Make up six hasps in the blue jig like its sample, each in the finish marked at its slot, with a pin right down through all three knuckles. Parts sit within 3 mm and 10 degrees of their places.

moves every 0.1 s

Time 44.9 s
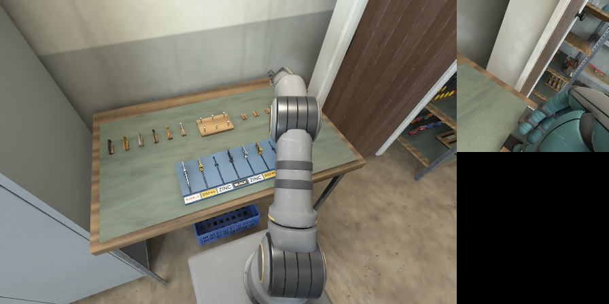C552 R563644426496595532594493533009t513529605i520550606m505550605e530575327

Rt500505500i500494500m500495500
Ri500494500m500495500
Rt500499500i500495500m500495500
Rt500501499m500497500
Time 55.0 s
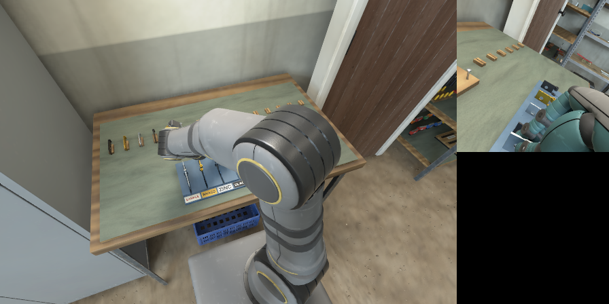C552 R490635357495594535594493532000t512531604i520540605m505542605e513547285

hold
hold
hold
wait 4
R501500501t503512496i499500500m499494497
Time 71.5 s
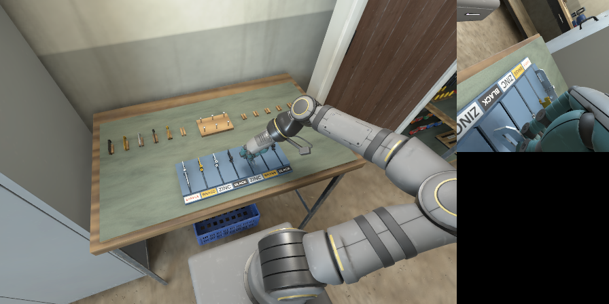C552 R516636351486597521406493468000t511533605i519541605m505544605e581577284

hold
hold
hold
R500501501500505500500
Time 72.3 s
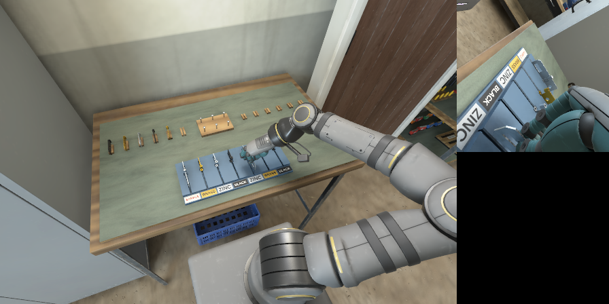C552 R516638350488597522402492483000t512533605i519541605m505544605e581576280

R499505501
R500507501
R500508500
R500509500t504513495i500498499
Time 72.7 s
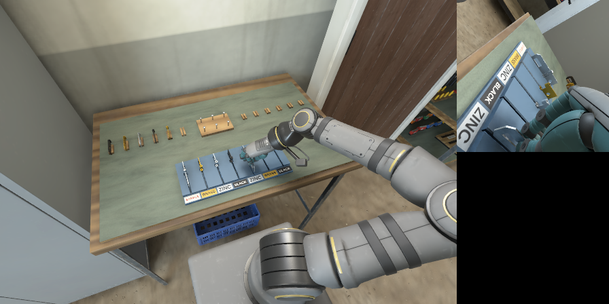C552 R516640350489597523401492486000t512533605i519541605m505544605e581576279

R500509500
R499508500
R499506501
hold
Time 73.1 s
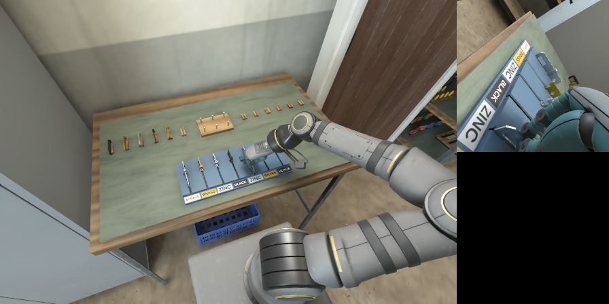C552 R516643350488597523401491486000t512533604i520541605m505544604e581576280

R500502502
R499501503
R499501504
R498500506
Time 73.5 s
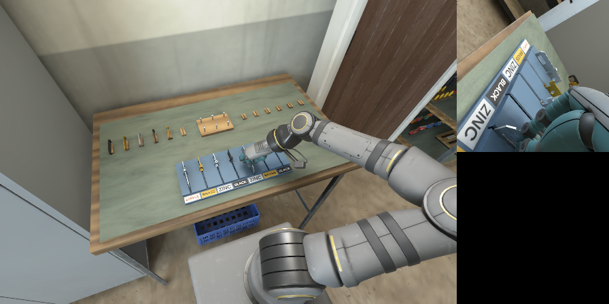C552 R516643351489597523401492486000t512533604i520541605m505544604e581576280

R498500507
R497500507
R497500507
hold
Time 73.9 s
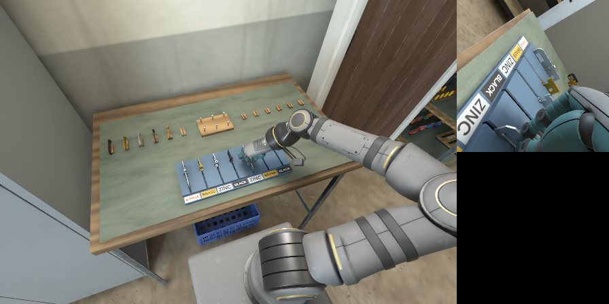C552 R515643353489597523401492486000t512533604i520541605m505544604e581576282

R499501504
hold
hold
hold
R500500501t502507498i500499500m500497499
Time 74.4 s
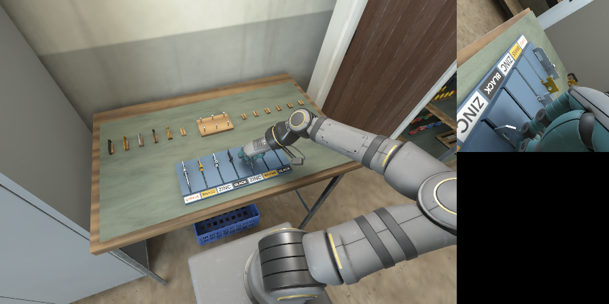C552 R515643353489597523401492486000t512533604i520541605m505544604e581577283

R500499501t500499500i500501500m500499500
R500498501m500501500
R499497501t500498500i500502501m500502500
R499490501t500499500i500503501m500503500
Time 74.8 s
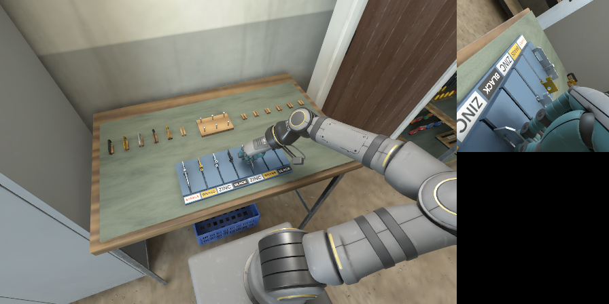C552 R515642353489597523401492486001t512530605i520541605m505545605e581576283

R498483503499500500500t500498500i501507502m500504500
R490480517497503499500t501493499i501514500m500509500
R481482532495505499500t501491499i500515500m500511500
R471489549493508498500t501493500i499508499
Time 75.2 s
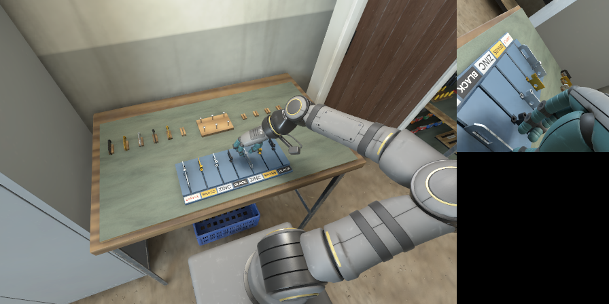C552 R511637359490597520401492490018t513523604i520554606m505555605e578574287

R465496558492510498500i500506499
R462502563492511497500
R461504565492512497500
R461505566492512497500
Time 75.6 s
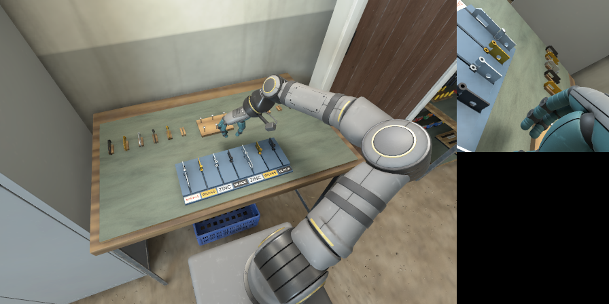C552 R500637379494599511400494502024t513521605i520557605m505558605e568574307

R461505566492512497500
R462506564492511497500
R464506560493511497500
R471505549494509497500
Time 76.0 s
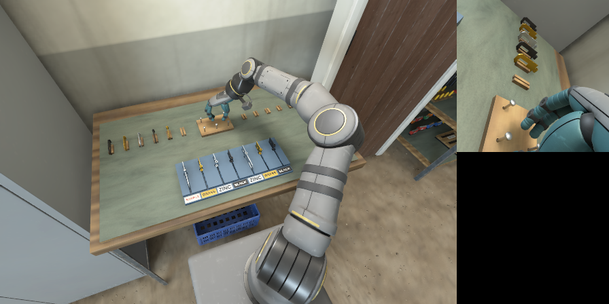C552 R489638398498600502401498514024t513521605i520557605m505558605e551580325

R478504536496507497500
R487503522
hold
hold
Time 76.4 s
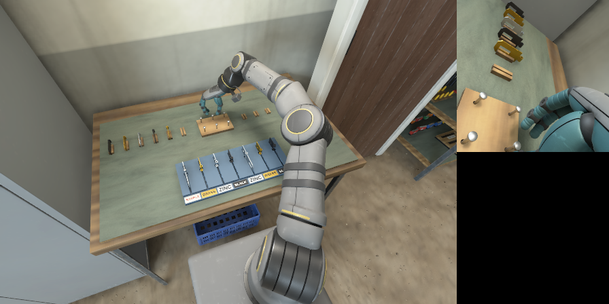C552 R484639405500600499402500519024t513521605i520557605m505558605e540586331

hold
hold
hold
hold
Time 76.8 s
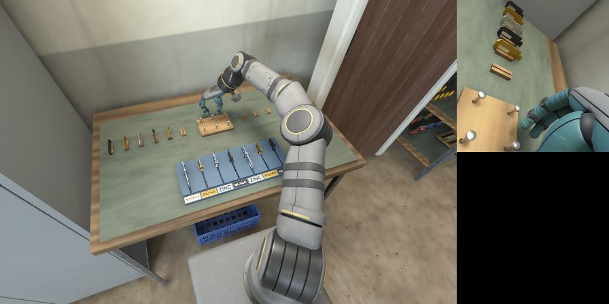C552 R484639406500600500402500519024t513521605i520557605m505558605e540586331

hold
R500499499
hold
hold
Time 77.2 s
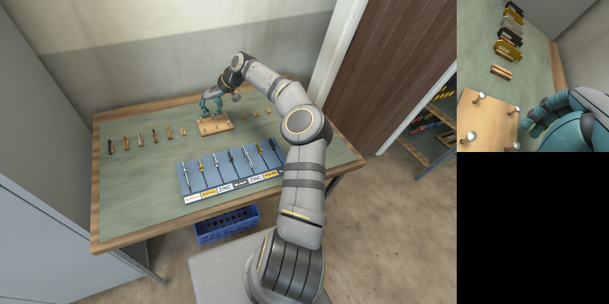C552 R484639405500600500402500519024t513521605i520557605m505558605e540586331

hold
R500504500t500504500i500497500m500498501
R500508500t500506500i500495500m500496501
R500511500t500506500m500496500
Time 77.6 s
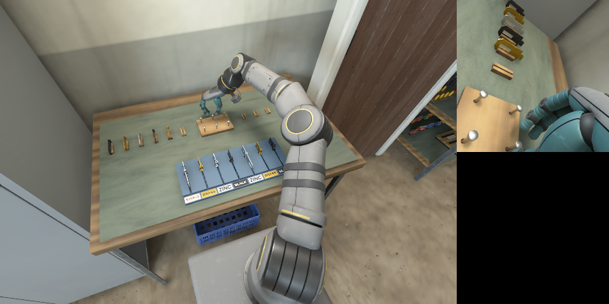C552 R484640405500600500402500519018t513524605i520554605m505556606e540586331

R500510500t500506500i500495500m500494500
R500507500t500505500i500495500m500494500
Rt500505500i500495500m500495500
Rt500505500i500495500m500494500
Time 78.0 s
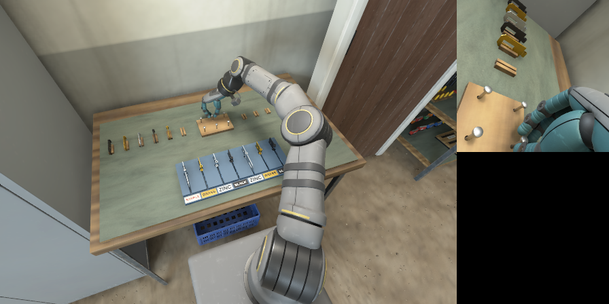C552 R484643405500600500402500519006t513530605i520549605m505549606e540587332

Rt500505500i500495500m500494500
R501500500t500506500i500495500m500494500
Rt500503499i499499499m500499499
hold
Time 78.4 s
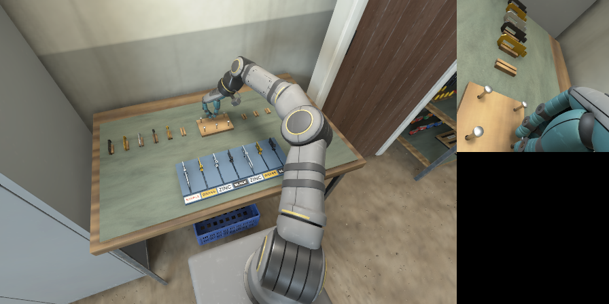C552 R484643405500600500402500519002t513532605i521546606m505546606e540587332

R500499500
R500492500
R501482499
R504468494500498500500
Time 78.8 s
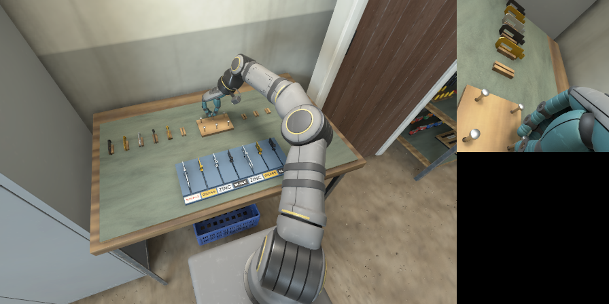C552 R484640405500600500402500519002t513532605i520548605m505547605e540587331

R510459485500495500500e512482489
R520464469500490500500
R529477454500485500500
R536489443500482501500
